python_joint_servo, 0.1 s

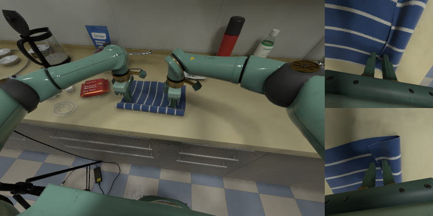R joints 94 1 -103 65 -114 92 -55, 525 21 28, -1 0 -100, -100 -3 1, 16. L joints 75 41 -73 89 110 -112 -6, 525 234 29, 0 -1 -100, -100 -2 0, 16. Torso joints 330. Camera 144 12 474, 61 10 -79, 16 -99 0
right.servo_j([1.644, 0.021, -1.799, 1.140, -1.991, 1.599, -0.954])
right.gripper.move(0.016)
left.servo_j([1.309, 0.709, -1.272, 1.560, 1.923, -1.952, -0.113])
left.gripper.move(0.016)
torso.move(0.330)

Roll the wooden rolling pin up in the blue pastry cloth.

right.servo_j([1.647, 0.015, -1.799, 1.122, -1.986, 1.603, -0.969])
left.servo_j([1.315, 0.705, -1.270, 1.552, 1.922, -1.953, -0.117])
